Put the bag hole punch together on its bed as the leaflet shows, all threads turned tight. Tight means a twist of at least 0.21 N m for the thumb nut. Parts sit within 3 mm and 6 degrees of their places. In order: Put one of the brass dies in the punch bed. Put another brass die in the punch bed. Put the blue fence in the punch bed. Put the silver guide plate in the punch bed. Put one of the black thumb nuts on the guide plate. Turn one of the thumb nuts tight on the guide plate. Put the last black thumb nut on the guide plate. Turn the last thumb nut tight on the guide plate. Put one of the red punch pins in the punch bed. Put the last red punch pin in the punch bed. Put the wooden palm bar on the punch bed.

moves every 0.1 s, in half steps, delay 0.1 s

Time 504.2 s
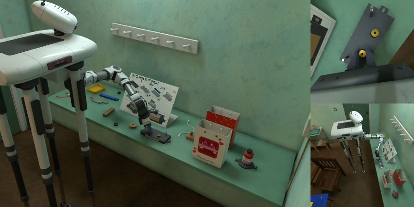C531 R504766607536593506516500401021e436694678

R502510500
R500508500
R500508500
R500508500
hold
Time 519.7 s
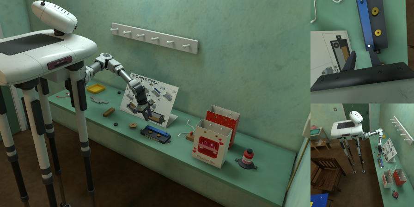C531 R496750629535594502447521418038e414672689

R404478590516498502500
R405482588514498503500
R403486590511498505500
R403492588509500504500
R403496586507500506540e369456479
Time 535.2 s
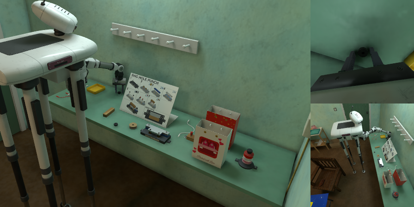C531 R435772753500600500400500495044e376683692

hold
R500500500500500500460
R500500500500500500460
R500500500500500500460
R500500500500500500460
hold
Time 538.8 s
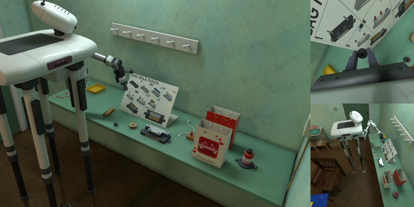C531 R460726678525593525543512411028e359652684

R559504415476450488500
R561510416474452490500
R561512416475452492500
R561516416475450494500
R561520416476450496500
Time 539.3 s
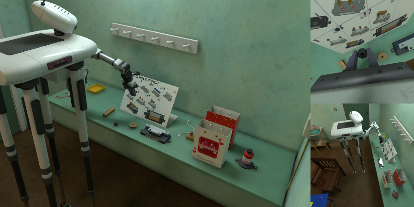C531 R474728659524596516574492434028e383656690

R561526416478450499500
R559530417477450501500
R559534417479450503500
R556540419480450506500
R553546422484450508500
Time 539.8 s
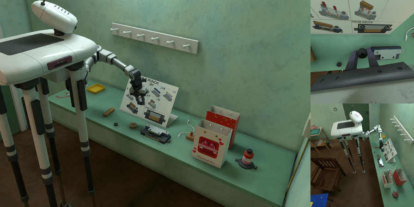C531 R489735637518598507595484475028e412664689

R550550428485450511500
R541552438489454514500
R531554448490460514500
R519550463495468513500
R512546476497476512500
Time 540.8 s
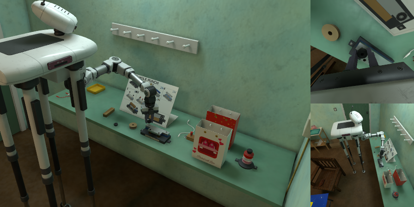C531 R501756619500600500597500526028e436678680

hold
hold
R500502500
R500506500
R500510502
R498510501
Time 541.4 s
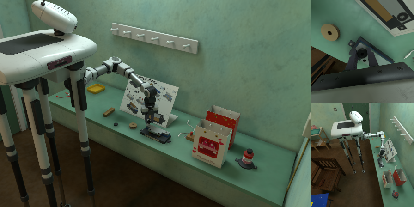C531 R501757619500600500597500526028e437678680

R498510501
R500510500
R502510500
R500510500
R500510500
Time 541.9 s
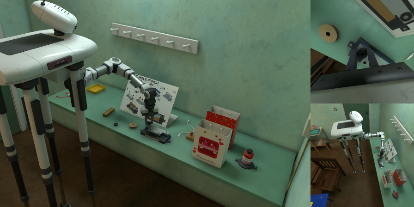C531 R501760619500600499597500526028e437680680

R500510500
R500500500
hold
hold
hold
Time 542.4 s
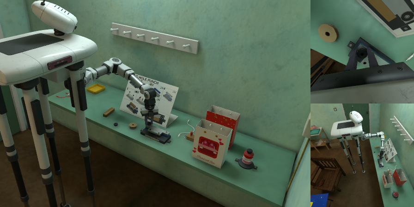C531 R501760619500600500597500526028e437680680

hold
hold
R500500500500508500500
R500502500500548500500
R500502500500592500500
R500502500500616500500
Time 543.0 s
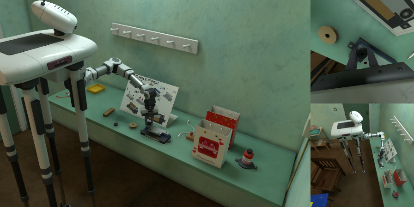C531 R501760619500600500600500505028e437679680

R500502500500620500500
R500502500500620500500
R498502500500622502500
R498502501500622502500
R498502501500622502500
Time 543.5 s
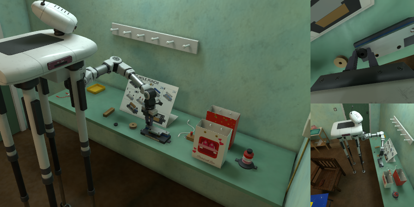C531 R501760619500600500543500410028e438676679

R498502501500620502500
R498502501500620502500
R498502501500622502500
R497502503500622502500
R497502503500622502500
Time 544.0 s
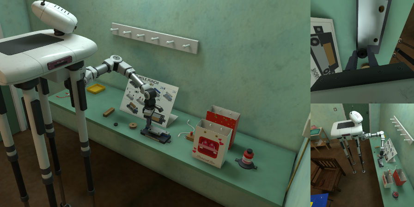C531 R501760619500600500451500413028e438674679

R497502503500620502500
R499502504500620502500
R499502504500622502500
R499502504500622502500
R499502504501620502500
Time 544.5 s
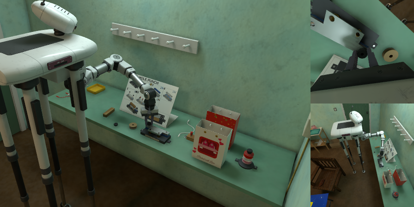C531 R501760618500600500400500502028e438673678

R499502504502620500500
R501502504501622502500
R501502504501622502500
R501502504500620500500
R501502504500620500500
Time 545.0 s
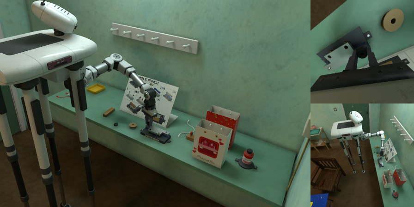C531 R500760619500600500453500588028e439671678

R501502504500622500500
R501502502500622500500e500504500
R501502502500614500510
R501502502500576500508
R501502502500534500500
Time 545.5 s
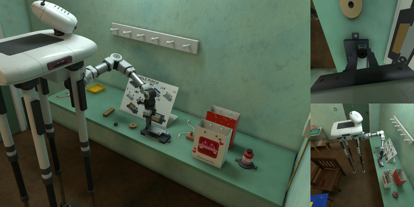C531 R500760619500600500555500584028e439671678

hold
hold
hold
hold
hold
hold
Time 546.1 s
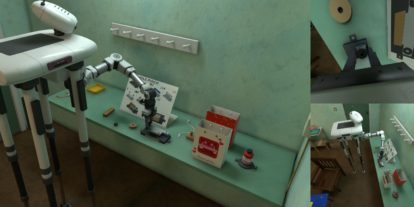C531 R501760619500600500557500582036e439671678

R500500500500450500500
R500500500500402500500
R500500500502376500500
R500500500502374500500
R500500500500374500500
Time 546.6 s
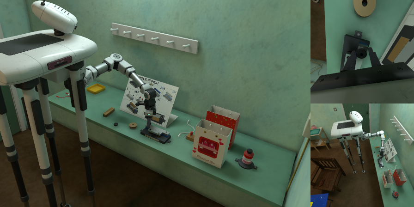C531 R501760619500600500484500599036e439672678

R500500500500374500500
R500500500500374500500
R500500498500374500500
R500500500500376498500
R500500500500376498500e498510501
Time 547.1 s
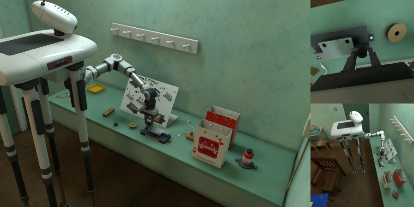C531 R501760619500600500402500519036e439672678

R500500500500374500500
R498500500500374500500
R500498500500374500500
R500500500500374500500
R500500500500374500500
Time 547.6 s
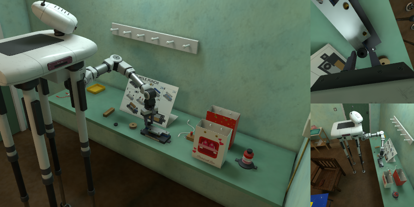C531 R501760619500600499431499428036e438674679

R500500500502374500500
R500500500502374500500
R500500500500374498500e498514501
R500500500500374498500
R500500500500374500500
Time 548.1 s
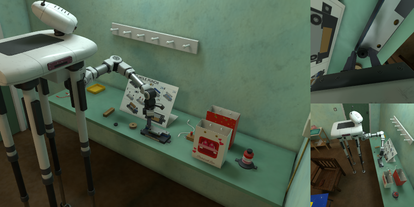C531 R500760619500600500544500410036e437676679

R502500500500374500500
R500500500500374500500
R500500500500374500500
R500500500500374500500
R500502500502376500500
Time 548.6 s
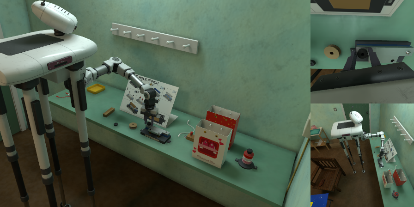C531 R501760619500600499599500489036e437678680

R498502500502382500464
R500500500500422500500
R500500500500464500500
R500500500
hold
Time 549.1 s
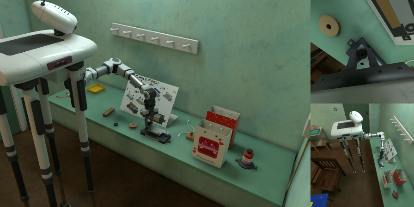C531 R500760619500600500589500546028e437680680

hold
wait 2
R500500500500550500500
R500500500500600500500
R500500500500624500500
R500500500500624500500
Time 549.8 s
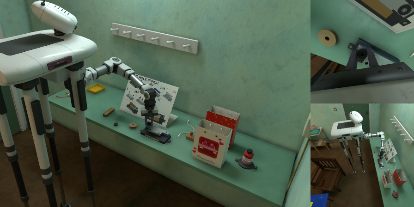C531 R501760619500600500598500482028e437678679

R500500500500626500500
R500500500500626500500
R498500500500626502500
R498500500500626502500
R498500501500626502500
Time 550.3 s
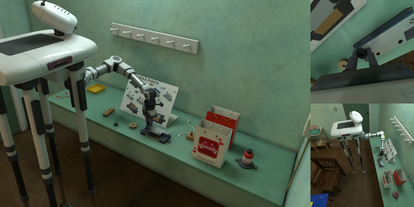C531 R501760619500600500538500407028e438676679

R498500501500626502500
R498500501500626502500
R498500501500626502500
R497500503500626502500
R497500503500626502500
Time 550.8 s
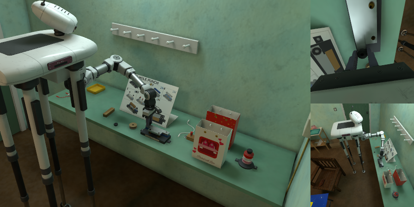C531 R501760618500600500434500425028e438674678

R497500503500626502500
R499500504500626502500
R499500504500626502500
R499500506500624502500
R499500506500624500500
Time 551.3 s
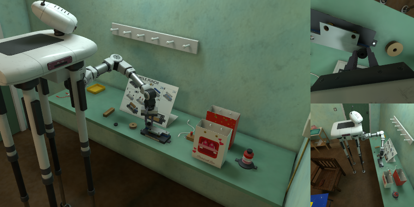C531 R500761618500600499407500537028e439673678

R501500506500626500500
R501500504502626500500
R501500504502626500500
R501500504500626500500
R501500504500626500500
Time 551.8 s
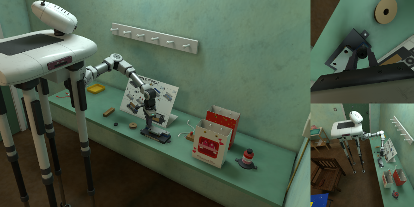C531 R500761619500600499481500598028e439671678

R501500504500626500500
R501500502500618500510
R501500502500578500508
R501500502500534500500
R502500500500508500500
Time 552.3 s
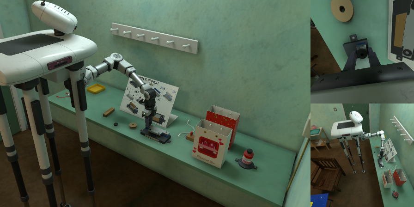C531 R501761619500600500557500582038e439671678

hold
hold
hold
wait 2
R500500500500452500500
R500500500500402500500
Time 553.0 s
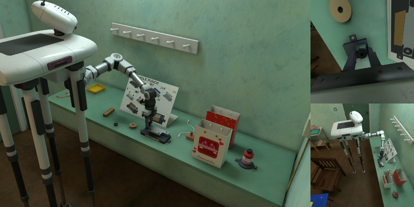C531 R501761619500600500539500592036e439671678

R500500500500376500500e495508505
R500500500500374500500
R500500500502374500500
R500500500502374500500
R500500500500374498500
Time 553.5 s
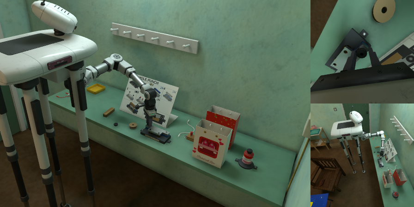C531 R501760619500600500435500576036e439672678

R500500500500374498500
R498500500500374500500
R500500500500374500500
R500500500500374500500
R500500500500374500500
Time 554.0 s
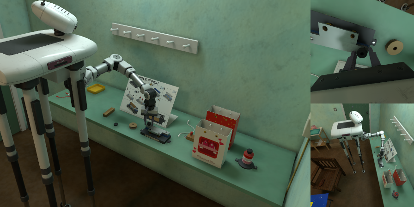C531 R501760619500600500401500486036e438673678

R500500500500374500500e498512501
R500500500500374500500
R500500500500376500500
R500498500502376500500
R500500500502374500500
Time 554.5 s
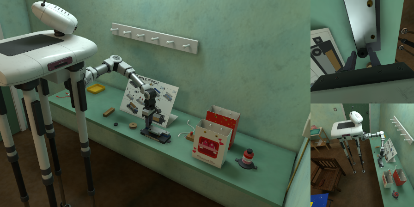C531 R501760619500600500479500402036e438675679

R500500500502374499500e500510500
R500502500500374498500
R500502500500374500500
R500500500500374500500
R500500500500374500500
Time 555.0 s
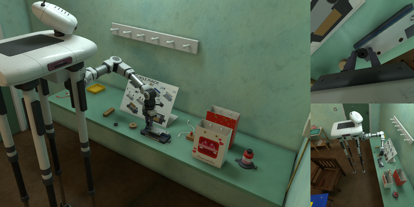C531 R501761619500600500571500430036e437677679

R500500500500374500500
R500500500500374500500
R500500500502374500500
R500500500502382500464
R500500500500422500500
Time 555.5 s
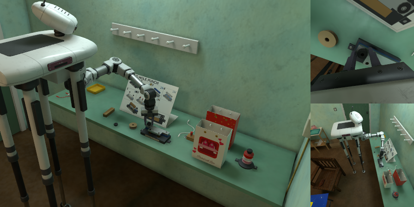C531 R501761619500600500595500531036e437679679

R500500500500466500500e495510503
R500500500500492500500
hold
hold
hold
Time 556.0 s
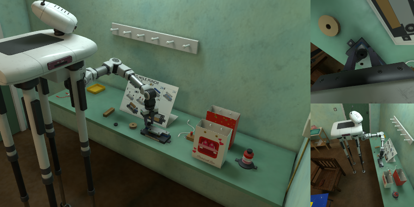C531 R501761619500600500589500545036e437680680

hold
hold
hold
R500500500500548500500
R500500500500598500500
R500500500500624500500
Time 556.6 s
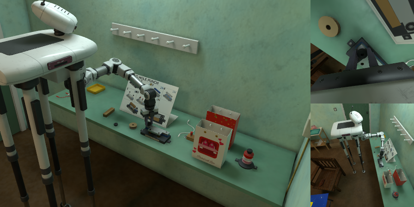C531 R501761619500600500597500525028e437679679

R500500500500626500500
R500500500500626500500
R500500500500626500500
R498500500500626500500
R498500500500626502500
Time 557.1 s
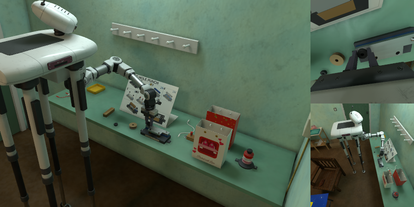C531 R501761619500600500566500425028e438676679

R498500501500626502500
R498500501500626502500
R498500501500626502500
R498500501500626502500
R497500503500626502500
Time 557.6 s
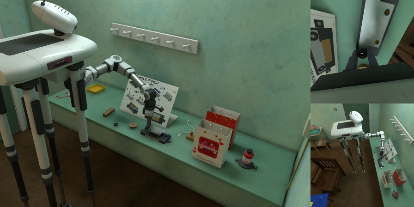C531 R501761619501600500452500413028e438674678

R497500503500626502500
R497500503500626502500
R499500504500626502500
R499500504500624502500
R499500504500624502500
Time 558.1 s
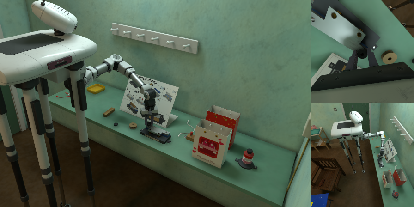C531 R501761618501600499400500494028e438673678

R499500504501626502500
R501500504502626500500
R501500504502626500500
R501500504502626500500
R501500504500626500500e500502500
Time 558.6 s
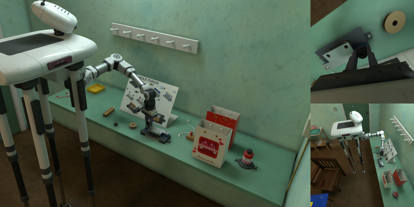C531 R500761619500600499450501586028e439671678

R501500504500626500500
R501500502500626500500
R501500502500618500510
R501500502500578500508
R501498502500528500500
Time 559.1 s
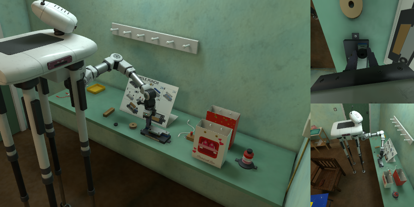C531 R500761619500600500554500584032e439671678

R502498500500462500500
R500500500500414500500
R500500500500388500500
R500500500500384500500
R500500500500384500500
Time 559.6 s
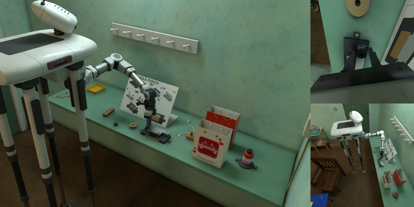C531 R501761619500600500490500599036e439671678

R500500500502384500500
R500500500502384500500
R500500498500384500500
R500500500500384498500
R500500500500382498500e498512501
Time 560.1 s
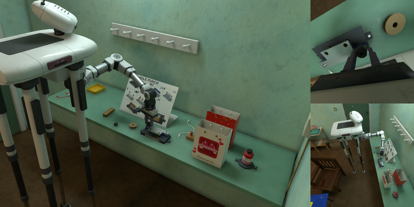C531 R501761619500600500410500543036e439672678

R500500500500382500500
R498502500500384500500
R500500500500384500500
R500500500500392500464
R500500500500426500500
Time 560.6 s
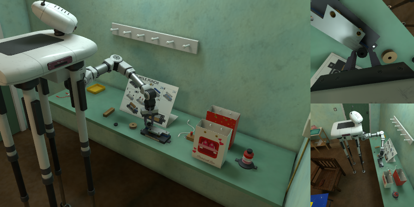C531 R501761619500600500416500446036e438674679

R500500500500466500500
hold
hold
hold
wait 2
R502500500500546500500
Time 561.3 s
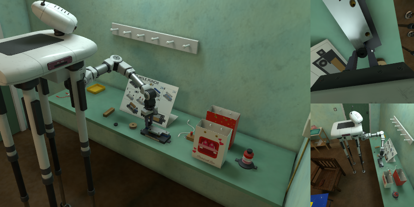C531 R500761619500600500425499434029e438674679

R502500500500592500500
R502500500500616500500
R500500500500618500500
R500500500498618500500
R500500500498616500500
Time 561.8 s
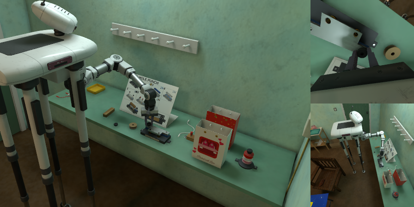C531 R501761619500600500400500510029e439673678

R500500500500616500500
R498500500500616500500
R498500500500616500500
R498500501500618500500
R498500501500618500500
